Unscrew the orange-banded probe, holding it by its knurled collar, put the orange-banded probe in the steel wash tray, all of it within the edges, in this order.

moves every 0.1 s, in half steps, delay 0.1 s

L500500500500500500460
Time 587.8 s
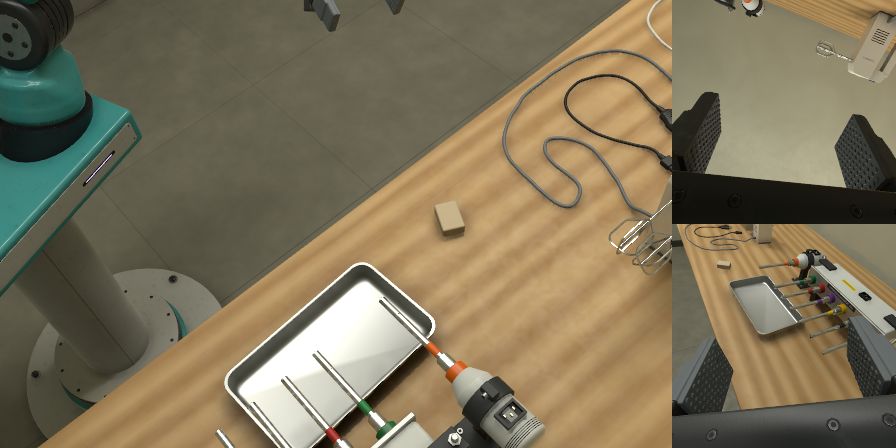C555 R379671335596521518524469408094 L486682465538530413587520545094

L501502492506504496460
L500506481514510490460
L499510464526516483460
L500514449538524475462
L498514441540528467500
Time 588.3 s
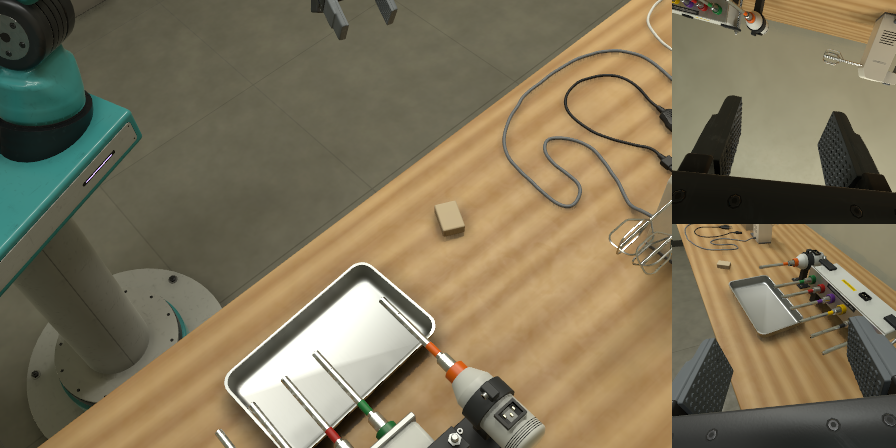C555 R379671335596521518524469408094 L486683460534539414592505539059

L498516441541528465500
L500514441539528464500
L500514441537530464500
L501512439536530461500
L503512440534530461500
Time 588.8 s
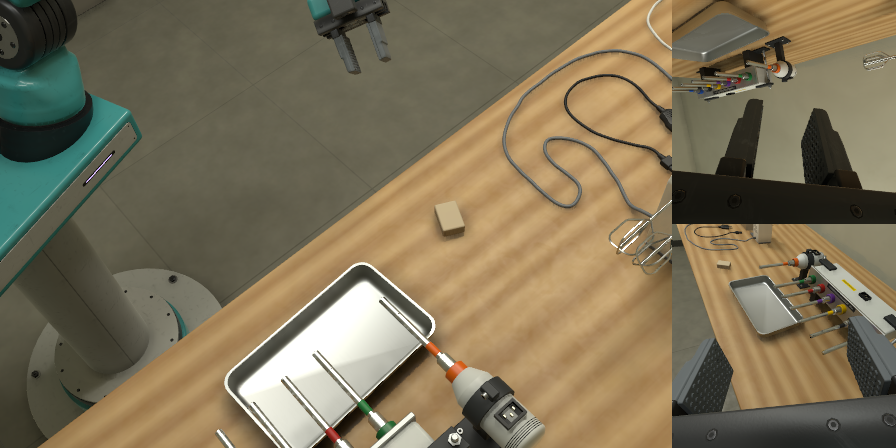C555 R379671335596521518524469408094 L486687443528559424593464506034

L502512442533532463500
L500510441531534462500
L502510437530536461500
L502510437527536463500
L502512437527538463500
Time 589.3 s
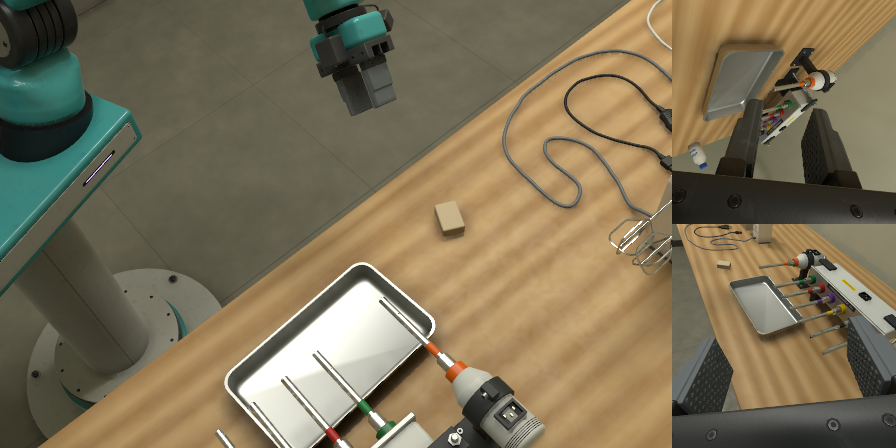C555 R379671335596521518524469408094 L487690427528570434570438464034

L502512437527538463500
L502512435528540465500
L502512437528540467500
L502514435528542467500
L502514435528542467500
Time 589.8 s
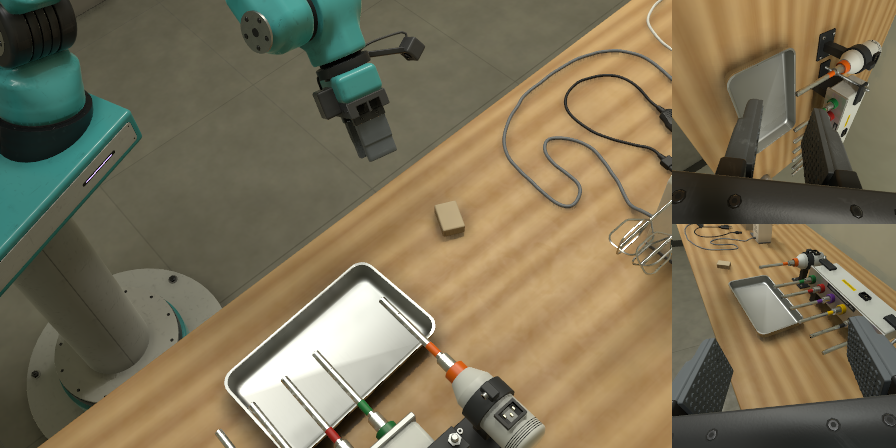C555 R379671335596521518524469408094 L487694409529577442526436428034

L502514437529540470500
L502514435531542468500
L504516438531540468500
L504516438533540469500
L504518438533538469500
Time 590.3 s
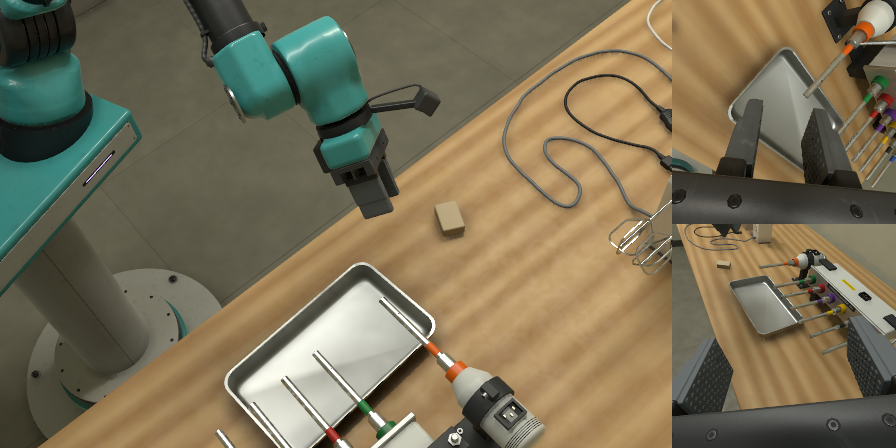C555 R379671335596521518524469408094 L488698392532583454478459411034

L505518439535536469500
L504520436538534468500
L505518439538532468500
L505520439538532466500
L506520437539530464500
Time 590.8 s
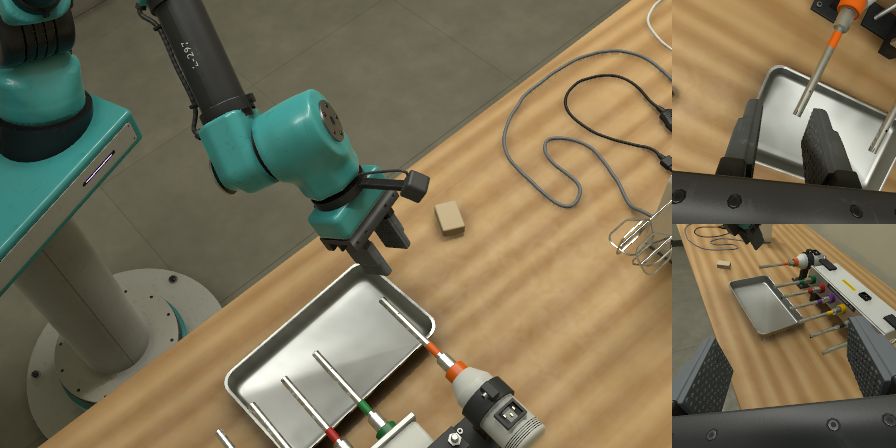C555 R379671335596521518524469408094 L489702375544585471443502418034

L508522437538528462500
L507520439538526462500
L507520446533522464500
L504512455524516472500
L504508474514510483500
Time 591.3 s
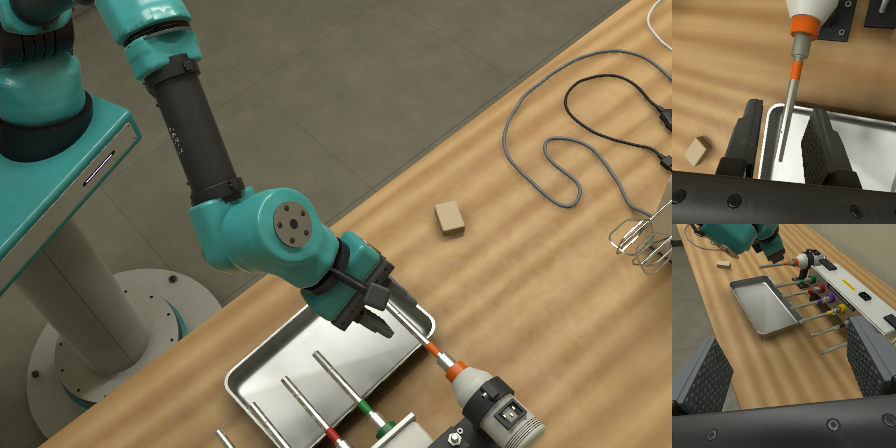C555 R379671335596521518524469408094 L491708359566574486434547441034

L502504488506504494500
hold
hold
L502500501501500498500
L510510495504500493500
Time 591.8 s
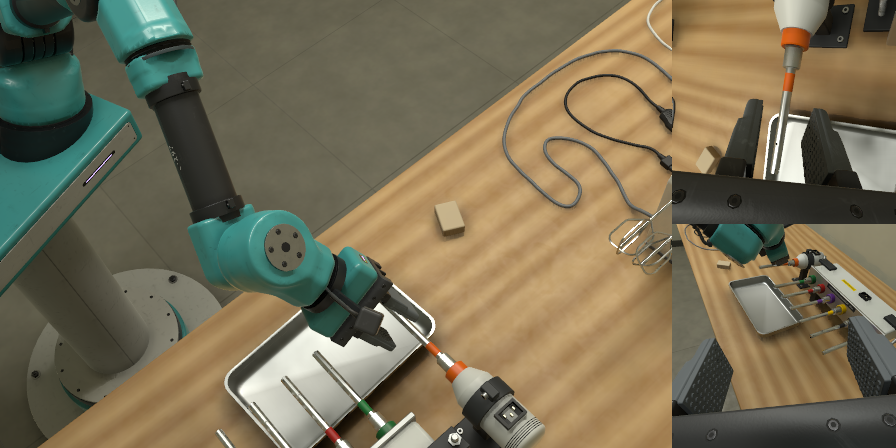C555 R379671335596521518524469408094 L491709357569571487435553446034

L521520488510500489500
L535534482518500478500
L545540479521500473500
L548542482521502475500
L544534489517502480500
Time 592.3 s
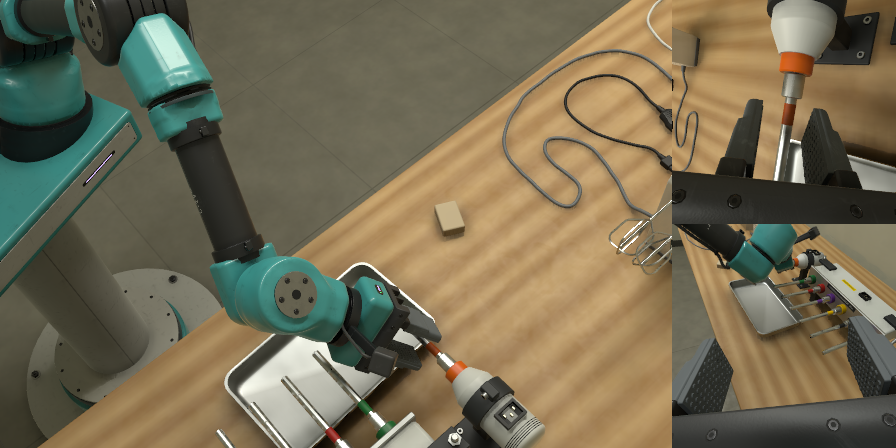C555 R379671335596521518524469408094 L499716353580560496445570454034

L531524495511500487500
L518512497502500494466
L509504499
L503502499500500500500
hold
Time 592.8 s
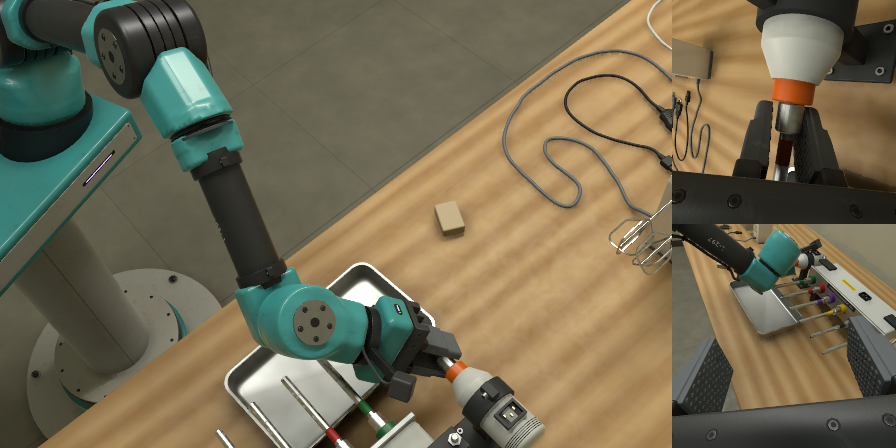C555 R379671335596521518524469408094 L505721352584554499450577459018

hold
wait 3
L500498500497500503500
L501498498491500508500
L499498497487500515500
L499498497484500518500
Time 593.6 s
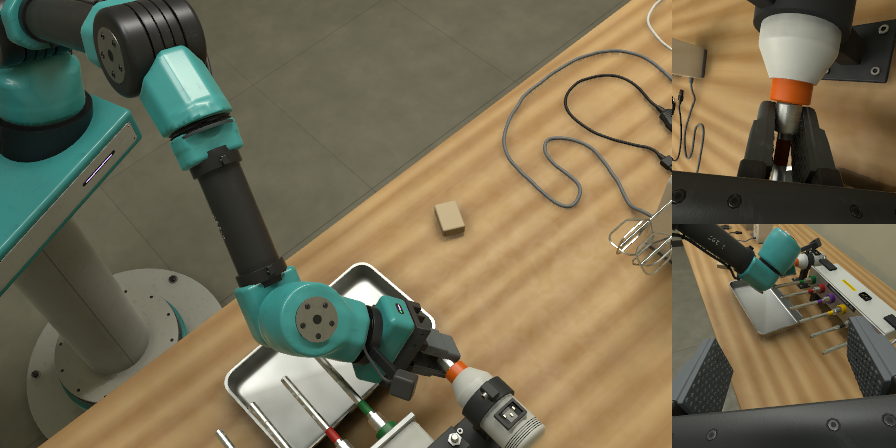C555 R379671335596521518524469408094 L505721352582557497447573457017

L499498497483500520500
L499498497482500522500
L499498497480500523500
L499498497477500526500
L497498497470500534500
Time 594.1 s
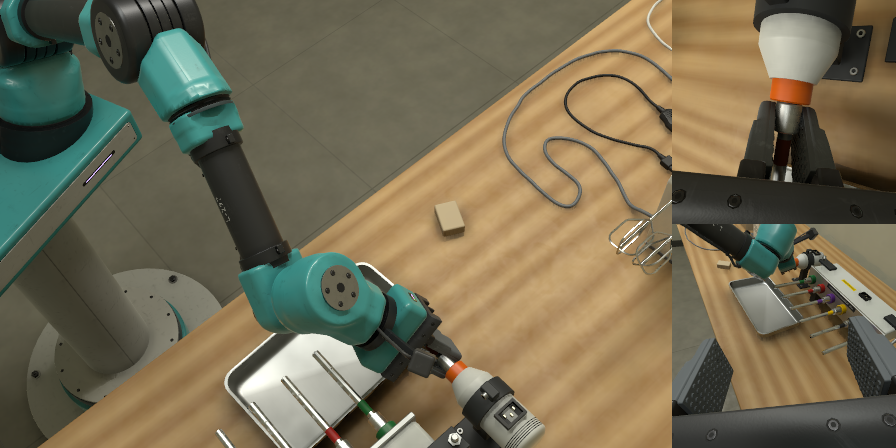C555 R379671335596521518524469408094 L505722351569571487435553446017

L497498497465500541500
L497498497466498539500
L497498497467498536500
L497496497470498534500
L497496497470498534500
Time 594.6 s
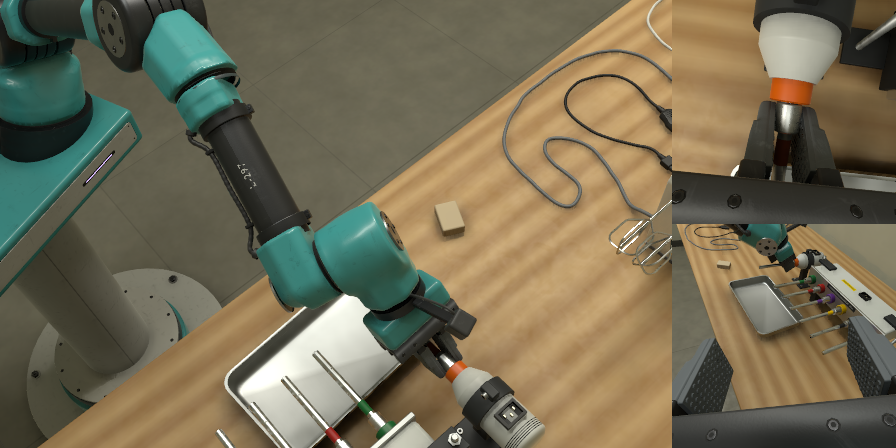C555 R379671335596521518524469408094 L504722350540584464423510437017

L497496497467498536500
L497494497467498537500
L497494497466498539500
L497494495462498544500
L497492495458498550500
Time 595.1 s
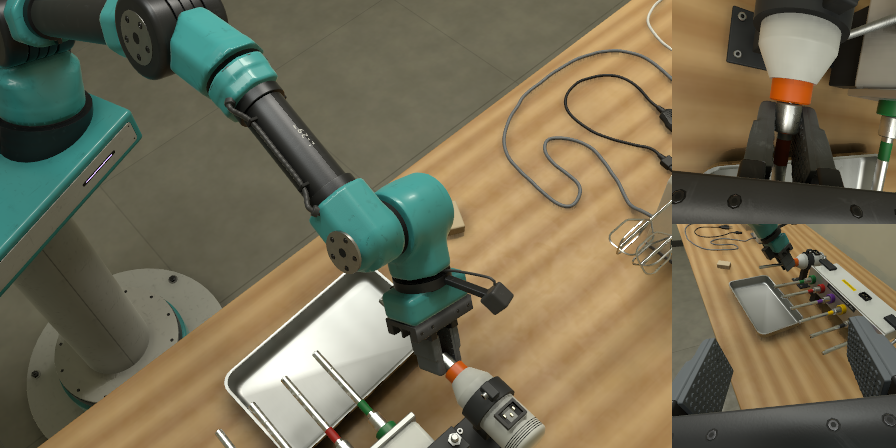C555 R379671335596521518524469408094 L502722350510578439428463441017

L497490495456498551500
L497490495456498551500
L499488496460498546500
L501488496467498537500
L501490498479498525500
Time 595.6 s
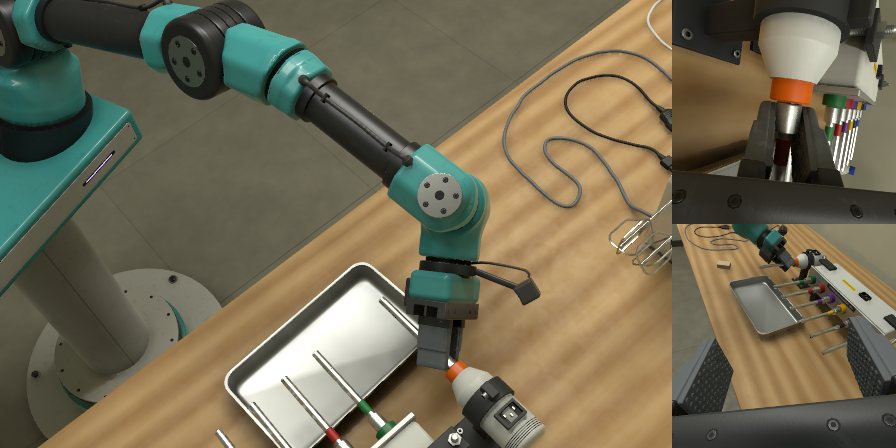C555 R379671335596521518524469408094 L501721349481548414456418464017

L503492499489498513500
L503492499494498504500
hold
hold
L500500500500500500500
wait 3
L500500500500500500510
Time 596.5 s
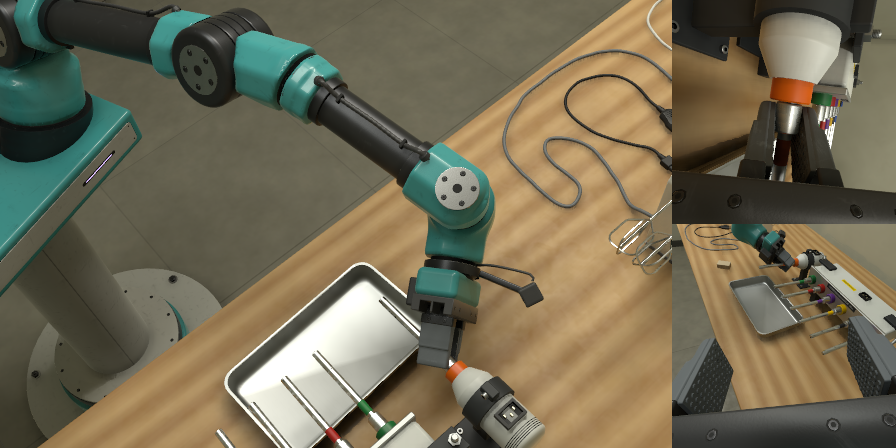C555 R379671335596521518524469408094 L501721349477540411464412470017

hold
hold
hold
L500500500
L502500501508498488500
L504500499522498471500
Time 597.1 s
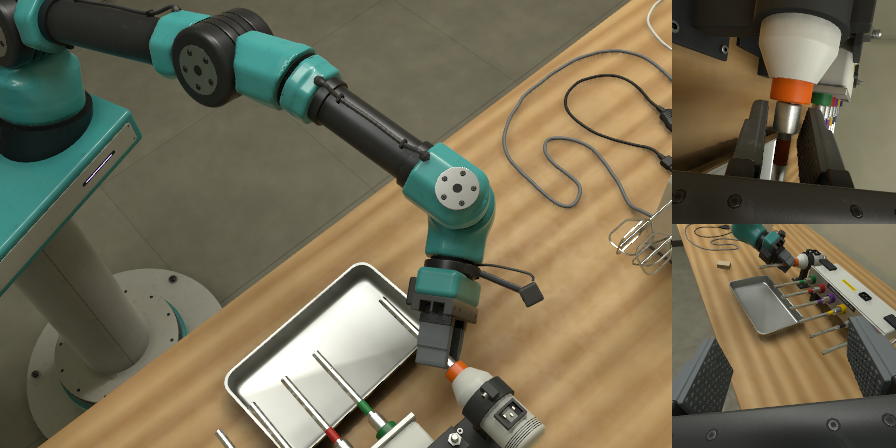C555 R379671335596521518524469408094 L501721349477540411464412470027

L504500499538500456500
L506506502548500444500
L507504504549500440500
L505504504545498447500
L505502504542498450500
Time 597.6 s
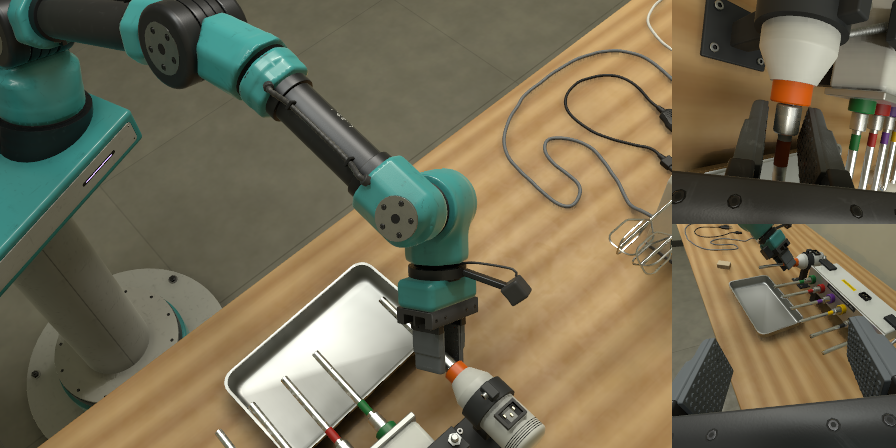C555 R379671335596521518524469408094 L502722349501571430434447446027

L505502504538500456500
L503500503535500459500
L504500501532500460500
L504498501530500461500
L503502503531498464500
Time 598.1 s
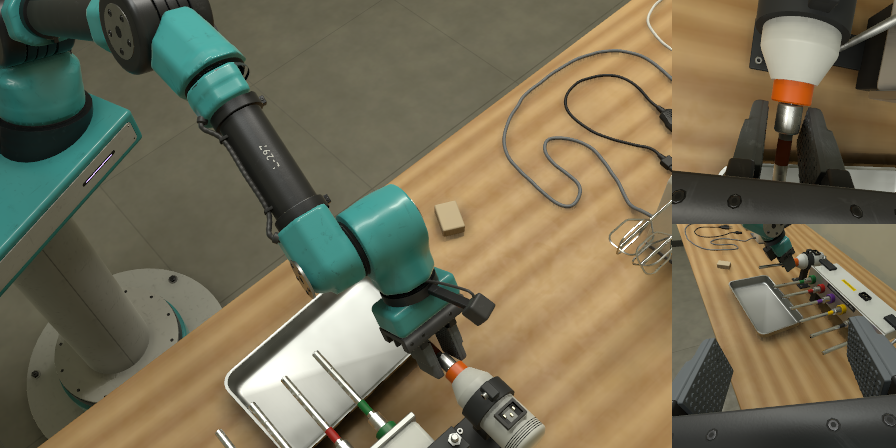C555 R379671335596521518524469408094 L504722350533584457423498436027

L503500503531498464500
L505500504532500460500
L506498502535500457500
L506498502538500456500
L506498502538500454500
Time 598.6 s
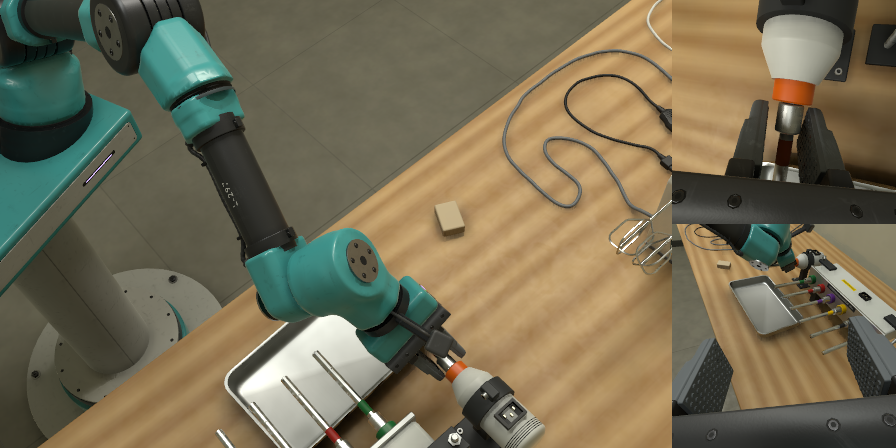C555 R379671335596521518524469408094 L505721351563576482431543442027

L506494502536500455496
L502498501525500468500
L504500501514500483473
hold
hold
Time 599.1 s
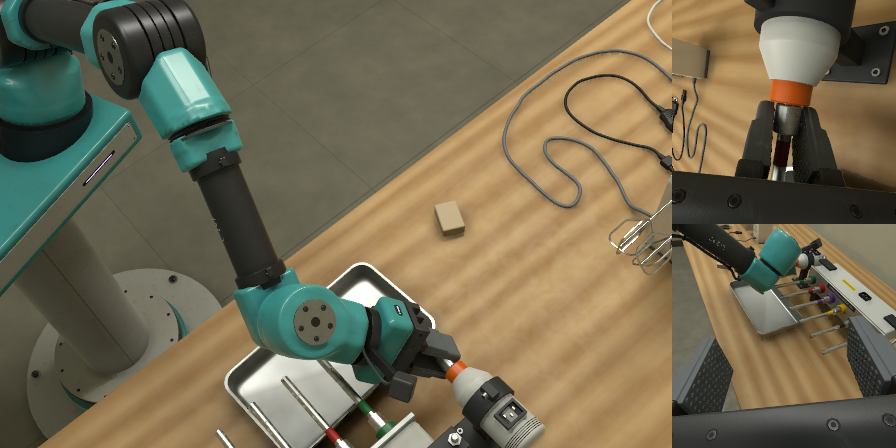C555 R379671335596521518524469408094 L505721351584555499450576458018

L502500501500500500500
L502500501497500501500
L502500501490500511500
L500502500479500525500
L500504500469500538500
L499504497459500548500
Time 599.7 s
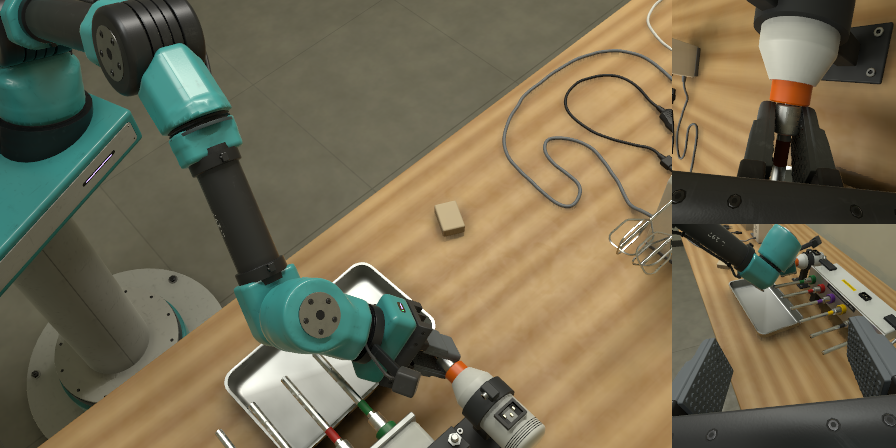C555 R379671335596521518524469408094 L505721351579561495444569454017

L497504497459500548500
L498502499463500543500
L498502499466500539500
L498500499467498537500
L499500497469498536500
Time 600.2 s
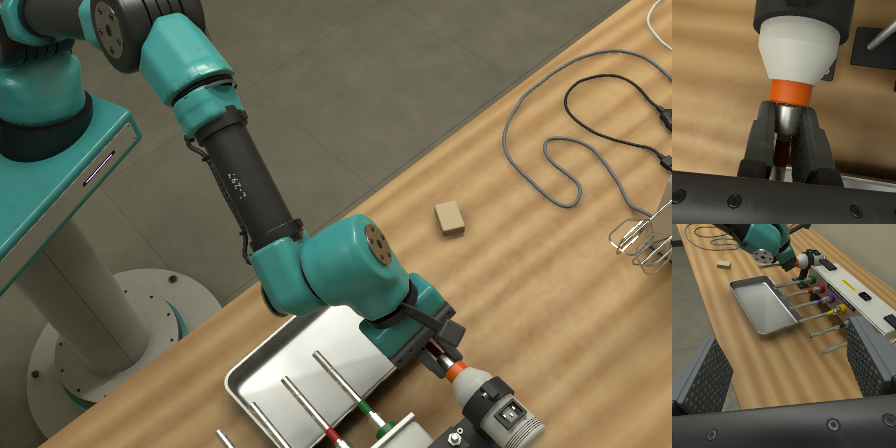C555 R379671335596521518524469408094 L504722350548582470424521438017

L499500497469498536500
L497500497469498536500
L497498497466498539500
L497498497462498544500
L497498497459498548500
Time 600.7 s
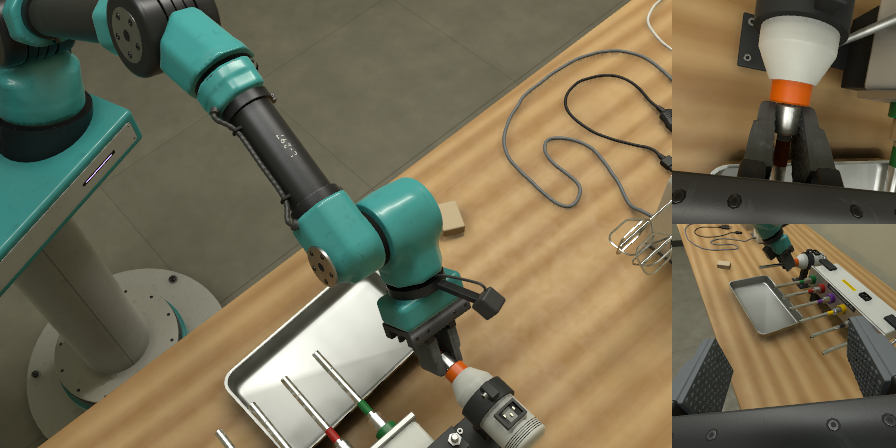C555 R379671335596521518524469408094 L503722350518582445425475438017

L495496496455498553500
L495494496455498553500
L497492497458498550500
L497492497465498541500
L499492497472498533500
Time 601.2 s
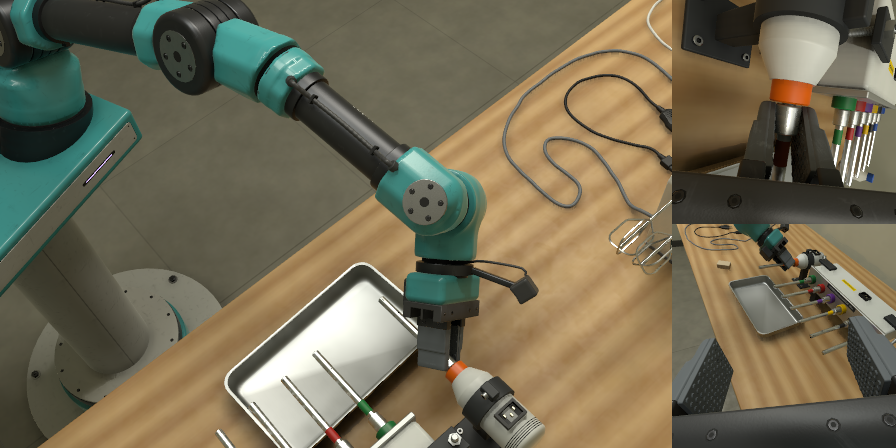C555 R379671335596521518524469408094 L502721349485555418450424458017

L501494498483498520500
L501496498491500510510
hold
hold
L502500501500498500500
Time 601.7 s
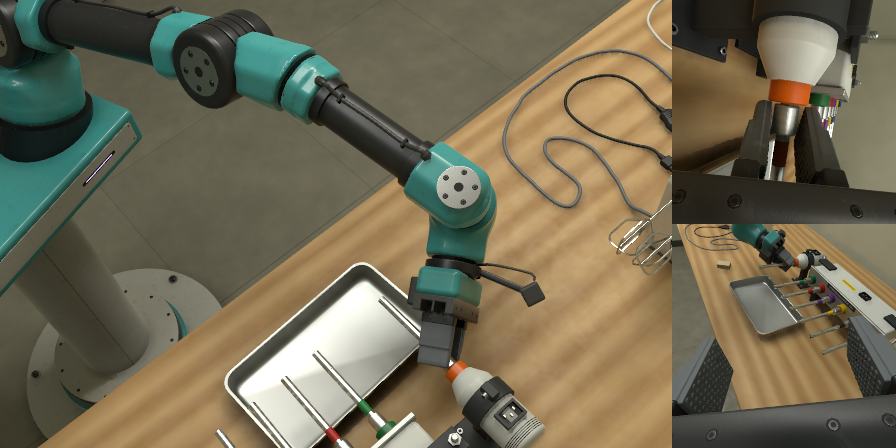C555 R379671335596521518524469408094 L501720348477539411464412470026

L502502501506498494500
L502504501518500478500
L500504500531500462500
L503504503542500449500
L503506503548500442500
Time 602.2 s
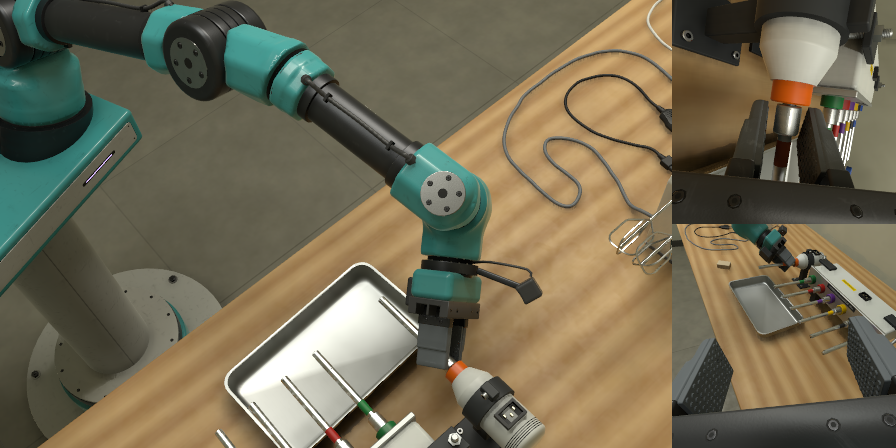C555 R379671335596521518524469408094 L502721349485553417451423459027

L505506504548498444500
L503502503542498450500
L505502504538500454500
L504500501535500457500
L504500501534498461500
